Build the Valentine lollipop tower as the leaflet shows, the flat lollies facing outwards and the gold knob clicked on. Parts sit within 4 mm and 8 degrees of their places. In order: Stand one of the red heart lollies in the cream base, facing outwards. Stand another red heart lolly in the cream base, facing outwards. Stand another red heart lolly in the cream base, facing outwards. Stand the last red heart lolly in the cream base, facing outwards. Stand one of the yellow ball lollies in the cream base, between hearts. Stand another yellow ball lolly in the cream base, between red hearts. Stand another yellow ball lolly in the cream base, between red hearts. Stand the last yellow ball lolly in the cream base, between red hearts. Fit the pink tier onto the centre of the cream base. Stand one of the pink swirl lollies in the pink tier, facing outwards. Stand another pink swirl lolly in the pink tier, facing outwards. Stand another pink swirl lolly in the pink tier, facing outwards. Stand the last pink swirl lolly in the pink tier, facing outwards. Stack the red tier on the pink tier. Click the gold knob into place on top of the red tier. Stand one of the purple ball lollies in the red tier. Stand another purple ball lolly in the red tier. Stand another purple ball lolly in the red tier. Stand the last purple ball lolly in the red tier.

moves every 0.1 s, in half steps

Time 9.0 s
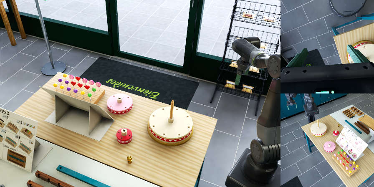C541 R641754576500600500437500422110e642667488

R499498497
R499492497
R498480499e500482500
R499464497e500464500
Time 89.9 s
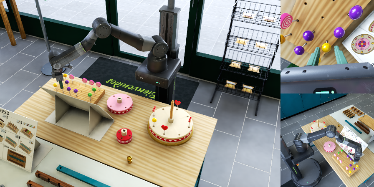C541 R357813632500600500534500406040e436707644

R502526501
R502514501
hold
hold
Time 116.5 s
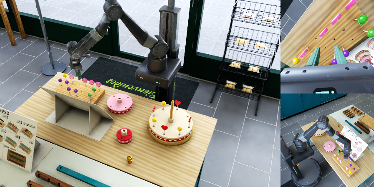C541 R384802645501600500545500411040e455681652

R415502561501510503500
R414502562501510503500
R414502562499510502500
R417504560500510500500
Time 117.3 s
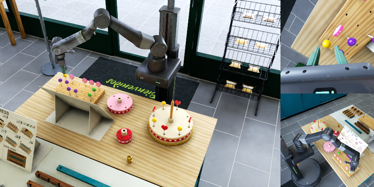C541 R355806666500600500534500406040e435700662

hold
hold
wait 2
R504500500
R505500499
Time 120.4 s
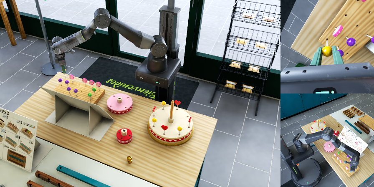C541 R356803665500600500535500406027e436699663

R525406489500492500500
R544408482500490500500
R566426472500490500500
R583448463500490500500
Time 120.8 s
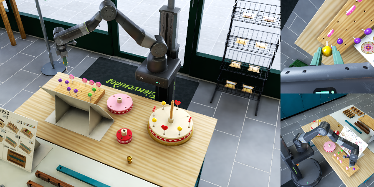C541 R364785661500600500541500409027e448685662

R593470458501492498500
R598486456499492497500
R601496456498490499500
R601498456500490500500
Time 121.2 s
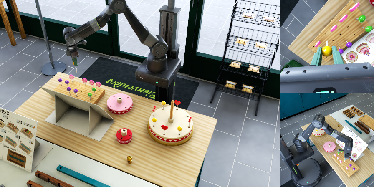C541 R385781652500600500547500412027e463673659

R601498456500490500500
R599498455498490499500
R598498456498490499500
R600496457501492498500
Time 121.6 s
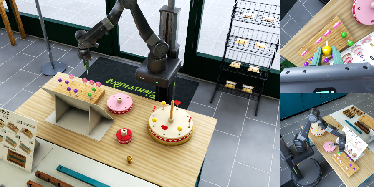C541 R406781642500600500554500416027e477664656

R601496456501492498500
R601498456500490500500
R599498455498490499500
R601498456498490499500
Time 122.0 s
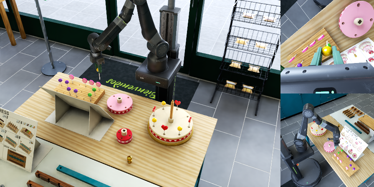C541 R428781632500600500559500420027e491659655

R599498455498490499500
R599498455500490500500
R599498455500492500500
R601498456499492497500
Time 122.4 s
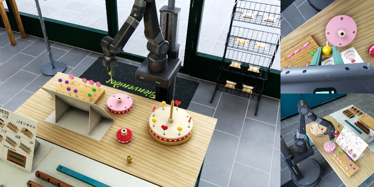C541 R449781622500600501565501424027e504655656

R599498455499490497500
R599500455498490499500
R599500455498490499500
R599498455498490499500
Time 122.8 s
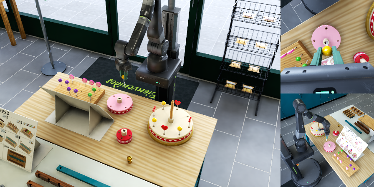C541 R468781614500600500570500428027e514654657

R599498455499490497500
R599498455499490497500
R598498454499492497500
R598498454498492499500
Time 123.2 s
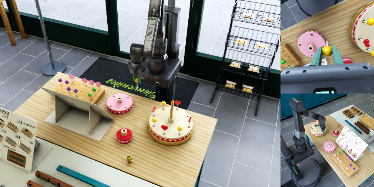C541 R492781603500600500575500434027e520653657

R600500453498490499500
R600500453499490497500
R598498454499490497500
R598498454499490497500
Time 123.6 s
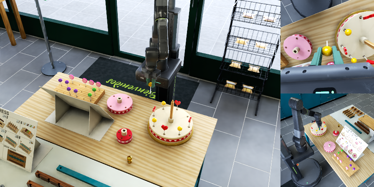C541 R511781594500600500579500439027e526654654

R599498455501490498500
R599498452501492498500
R599500452498492499500
R599500452498490499500
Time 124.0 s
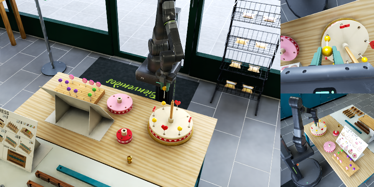C541 R532780584500600501583501445027e533656648

R600498453499490497500
R599500455499490497500
R598508454499490497500
R592520455500490500500
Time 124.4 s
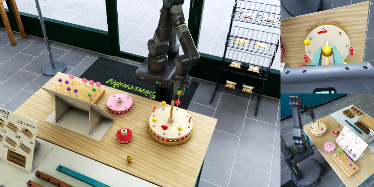C541 R554781575500600500587500451027e543660640

R578544463500492500500
R559560472499492497500
R530558485
R508542495498498499500
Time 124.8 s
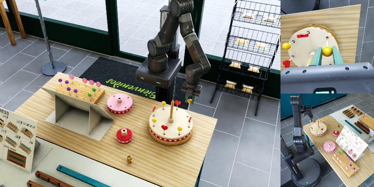C541 R570792567500600501590500457027e552667629

R499522502
R499506502
hold
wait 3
R496500502
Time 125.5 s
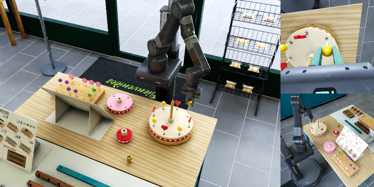C541 R570795567500600500590500457027e553668627

R493500503
hold
hold
R499498502
hold
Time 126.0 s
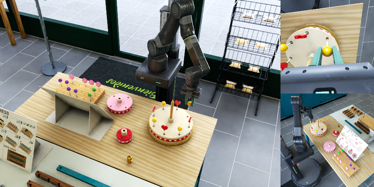C541 R569796567500600500590500457027e553668627

R499506502
R499520502
R499528502
R499528502
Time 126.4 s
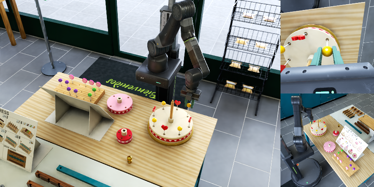C541 R569800567500600500590500457027e554670625

R499526502
R499524502
R499522502
R499524502
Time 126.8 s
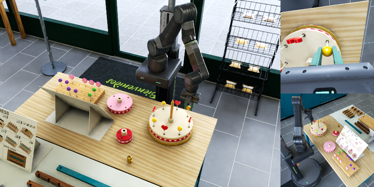C541 R569806567500600500590500457027e556672621

R499524502
R499524502
R499518502
hold
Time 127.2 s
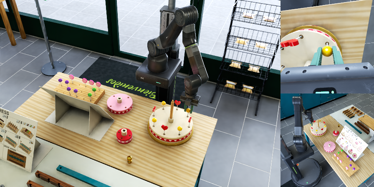C541 R569810567500600500590500457027e558675618

hold
hold
R499498502500500500513
hold
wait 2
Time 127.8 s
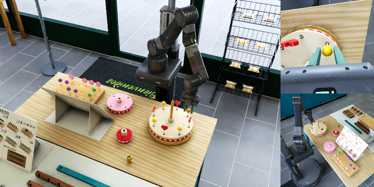C541 R569810567500600500590500457035e558675618

hold
hold
R499490502
R499474502
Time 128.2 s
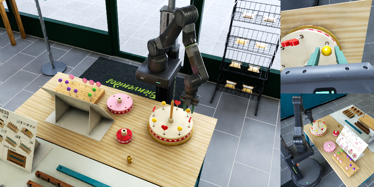C541 R569809567500600500590500457040e558675619

R495454504
R490438505501498498500
R471436513507498497500
R443442524512496496500
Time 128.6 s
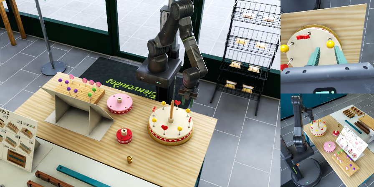C541 R565797569502600503591500458040e552669625

R419460533512496496503
R405484538514496497500
R399504540515496495500
R399514540515496495500
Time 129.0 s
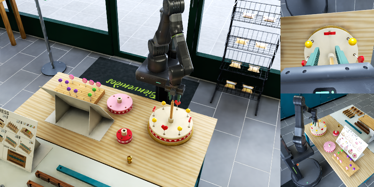C541 R544794577506599513592500461043e541664628

R398518542514494497500
R398520542514494497500
R399518540514496497500
R398518542514496497500
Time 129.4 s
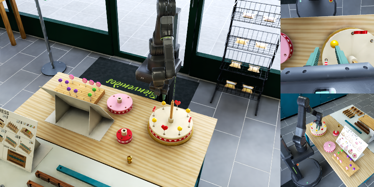C541 R525798584508597522593500464043e531665624

R396518541512496496503
R397518539514496497500
R399518540513496498504
R399518540513494498500
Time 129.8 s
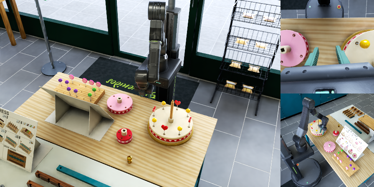C541 R501802594512594533594500467047e518668619

R398518542514494497500
R399518540514496497500
R399518540514496497500
R399518540513494498500
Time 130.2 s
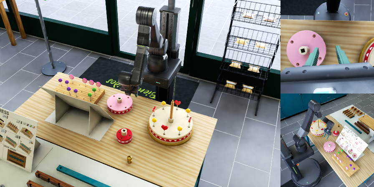C541 R479806602514589543596499470047e503674615

R400518538513494498503
R405520538513496498500
R424524529510496499500
R452528518507496500500
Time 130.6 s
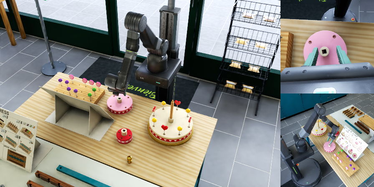C541 R461811609515585550596499473050e489681612

R476524509
hold
hold
hold
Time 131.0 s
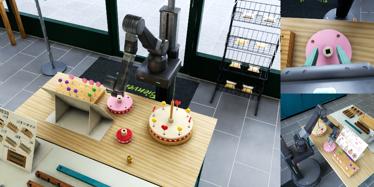C541 R459813610514585551597499474050e486684610

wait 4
R503500502
hold
hold
hold
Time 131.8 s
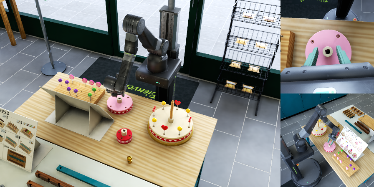C541 R459813610514585551597500474050e487684610

R502512501
R502528501500502500500
R502538501
R501538503
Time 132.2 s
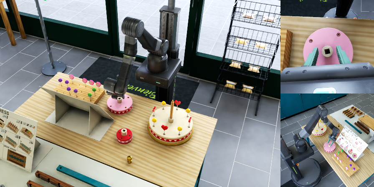C541 R459819610515585551596500473050e485687607

R501534503
R499530502500500500500
R502518501
R502504501
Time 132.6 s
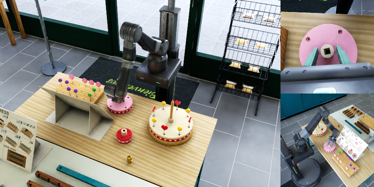C541 R459825610515585551596500473050e483692604

hold
R501498503500500500460
R502500501500500500460
R500500500500500500460
hold
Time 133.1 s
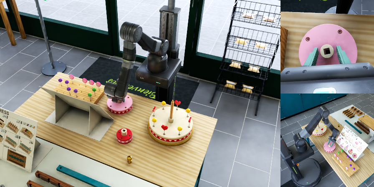C541 R459825610515585551596500473044e483692604

R501498503500500500460
R502498501500500500490
R502496501500500500490
R502482501500500500490
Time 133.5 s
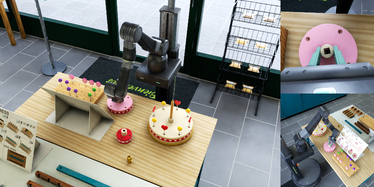C541 R459825610515585551596499473033e483692604

R504464500
R512444496500502500500
R521430489500504500500
R539420477500506500500
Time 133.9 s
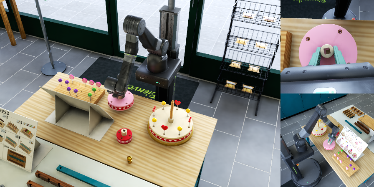C541 R462812608516585551596499471033e487684609

R557420467500506500500
R569424460500506500500
R573428455500508500500
R577432453501508498500
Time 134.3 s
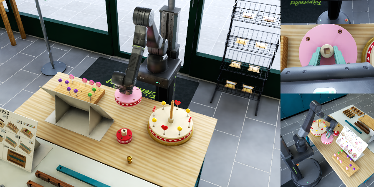C541 R477796599518585550594500466033e500675615

R577436453501508498500
R579438454500508500500
R580436452500508500500
R578436451500508500500
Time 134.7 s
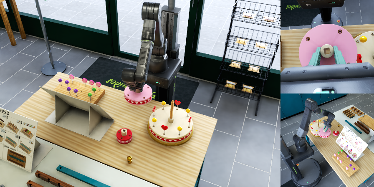C541 R494783588521585549592500461033e511669619

R577436453501508498500
R577436453501506498500
R578436451498506499500
R578436451498508499500
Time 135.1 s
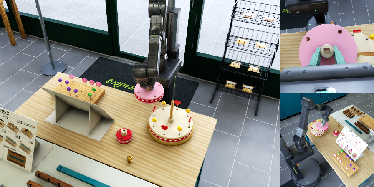C541 R511769578523585548590500457033e519666622

R577436453500508500500
R577436453500508500500
R577438453501508498500
R580444452501508498500
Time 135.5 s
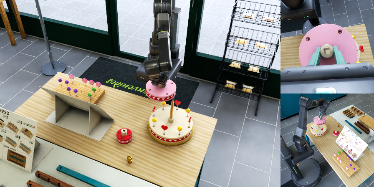C541 R528756567526584547587500451033e525666623

R581458451498508499500
R572494457498508499500
R557532467
R533548480501504498500
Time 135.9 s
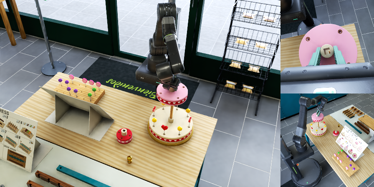C541 R542758558528584546585500448033e531669618

R514540492
R502520501498502499500
hold
hold
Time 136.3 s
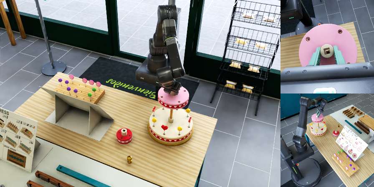C541 R543762557529585545585499447033e532671615

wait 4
R498496503
hold
hold
R498500503
R498504503
R498508503502500501500
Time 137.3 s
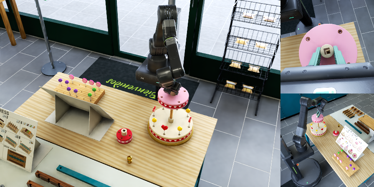C541 R543762558529585545585499447033e532671615

R498508503
R498508503
R498508503
R499508502
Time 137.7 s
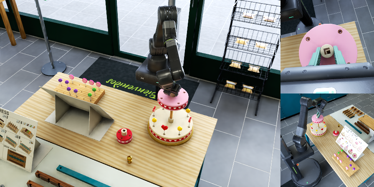C541 R543765558528584546585500447033e532672614

R499508502
R499508502
R498508503
R498508503
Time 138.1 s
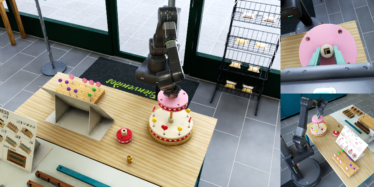C541 R543768558528584546585500447033e532673613

R499508502
R498508503
R498508503
R498506503
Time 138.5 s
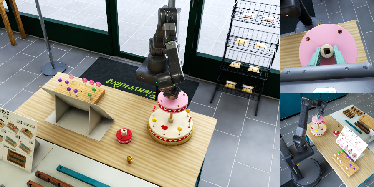C541 R543770558529584545585500447033e532674612

R498502503
hold
R498498503
hold
R498502503
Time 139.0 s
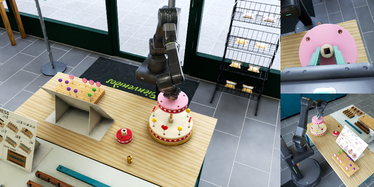C541 R543771558529584545585500447033e532674612

R498518503
R498534503
R499546502499500502500
R497554501
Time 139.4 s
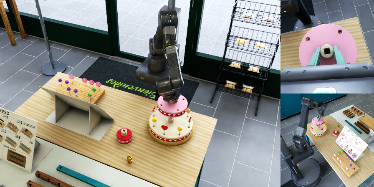C541 R543778558529585545584500446033e532676609

R498556503
R498556503
R498556503
R496554502
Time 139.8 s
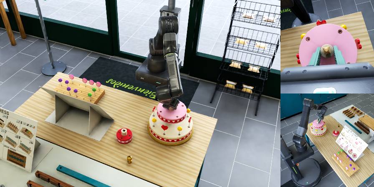C541 R543793558529585545584500446033e533681603

R496548502499500502500
R498538503
R498526503
R497516501
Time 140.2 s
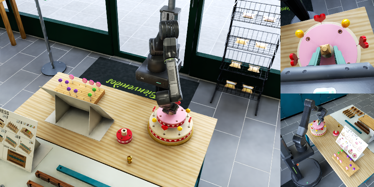C541 R543801558528585544584500446033e534686599

hold
hold
R498500503499500502517
hold
hold
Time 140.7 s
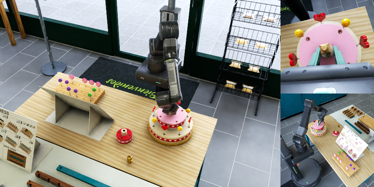C541 R543802558528585545585500447039e534686598

hold
R499496502
R499484502
R499470502
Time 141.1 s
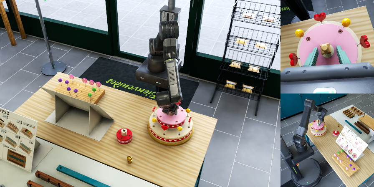C541 R542801558528585545584500446050e534686599

R501452503499502502500
R501438503499506502497
R499418502500512504500
R497404501498518508500
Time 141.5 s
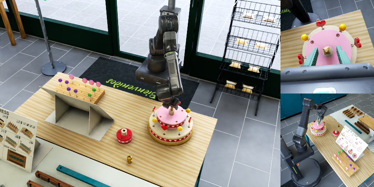C541 R543788557528586543582502442050e533679605

R492396505497522510500
R487396511497524510500
R465412523497524510500
R440436541497522510496
